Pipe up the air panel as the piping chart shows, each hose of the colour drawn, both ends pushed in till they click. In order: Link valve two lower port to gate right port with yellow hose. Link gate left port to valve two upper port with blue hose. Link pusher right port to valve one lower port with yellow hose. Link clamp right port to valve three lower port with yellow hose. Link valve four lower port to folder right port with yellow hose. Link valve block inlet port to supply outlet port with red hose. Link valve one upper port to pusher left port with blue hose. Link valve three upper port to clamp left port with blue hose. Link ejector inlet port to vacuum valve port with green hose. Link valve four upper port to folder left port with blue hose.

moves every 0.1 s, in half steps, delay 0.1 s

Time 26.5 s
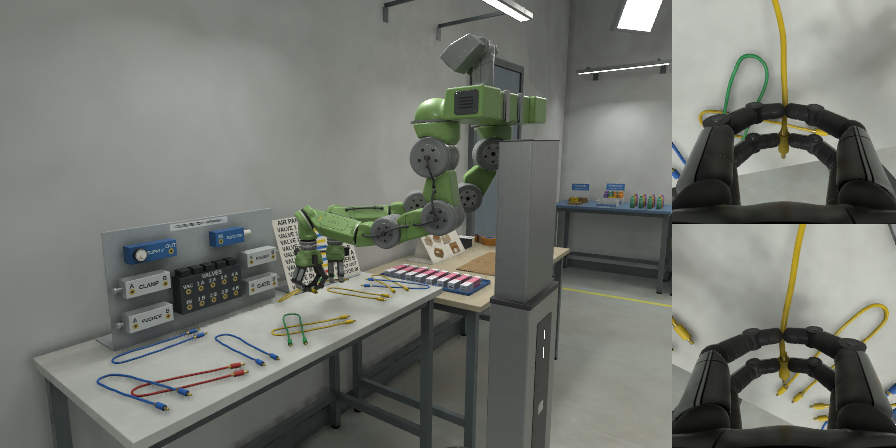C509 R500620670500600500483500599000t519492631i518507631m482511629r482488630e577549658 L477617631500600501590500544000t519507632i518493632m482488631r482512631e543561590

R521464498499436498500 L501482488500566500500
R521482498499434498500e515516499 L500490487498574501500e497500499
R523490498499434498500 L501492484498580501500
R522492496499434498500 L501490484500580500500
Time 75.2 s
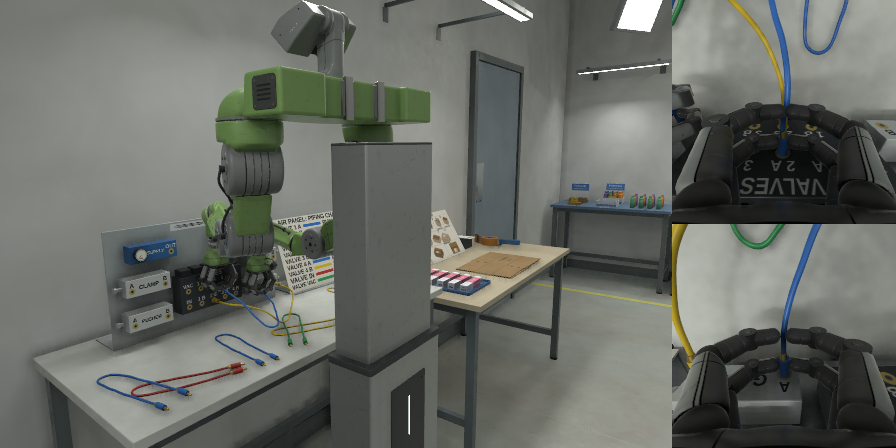C509 R430628647496600504435500424012t518486630i518513630m482514630r482485630e489570592 L403614615496600503435500424000t519508630i518493630m482488629r482511629e435555542

R507484492t500499500i500501500m500501500r500499500 L499498498t500507500i500492500m500497501r500504501
R514474487500502500500t500499500i500501500m500501500r500498500 Lt500508500i500490500m500495501r500506501
R523466473500510500500t500496500i500504500m500504500r500496500 Lt500508501i500490501m500495501r500506501
R537466457497524499500 L501496497t500504501r500504501
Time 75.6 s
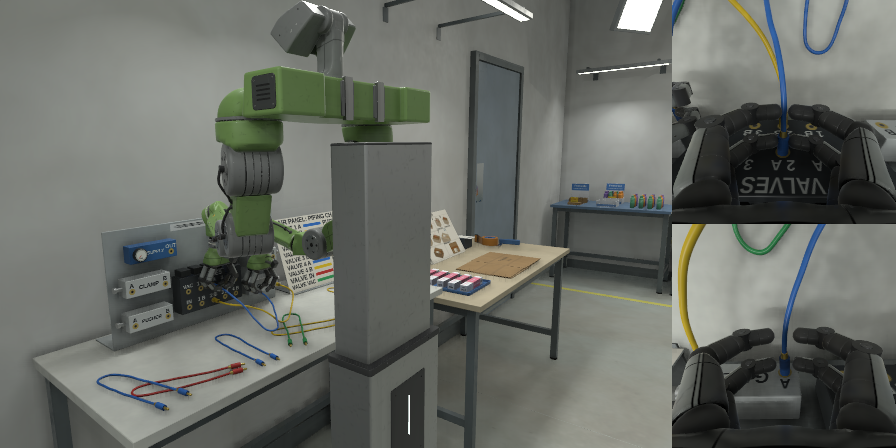C509 R432625645496600504434500425018t518483631i518517630m482517631r482483631e492570589 L403614615496600503435500424012t519515630i518486630m482485630r482515630e435555542

R551476435497548499500 L509484491t500500501i500499501m500499501r500501501
R560486422496570497500 L514472484t500501500i500498500m500498500r500502500
R564494416496580497500 L524466473501508502500t500504500i500496500m500496500r500504500
R562496417496582497500e555504444 L533472462500522500500
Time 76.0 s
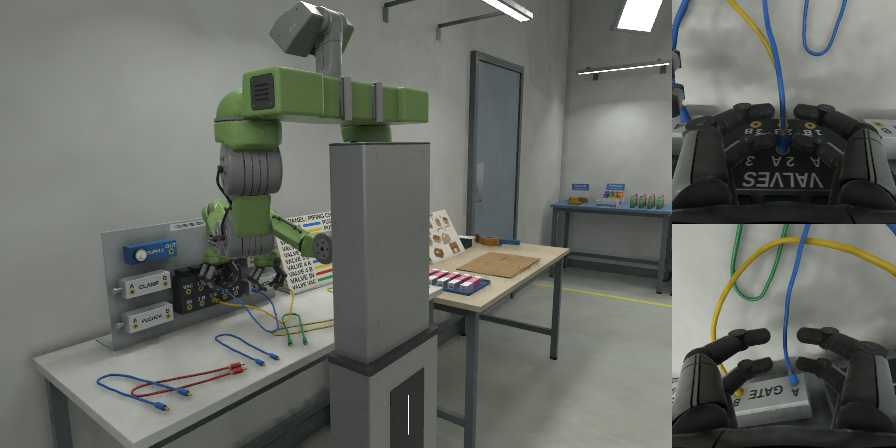C509 R443620632498600504410500456026t518479631i518521631m482521631r482479631e504572578 L404610613496600503435500424019t519517631i518482631m482482631r482518631e437556539

R559498416495582498500 L536494447499546498500e517534458
R559498416495584498500 L536516438496568497500i500499500
R560498417495584498500 L537528431495578498500
R558496423496580500500 L539528430495582498500
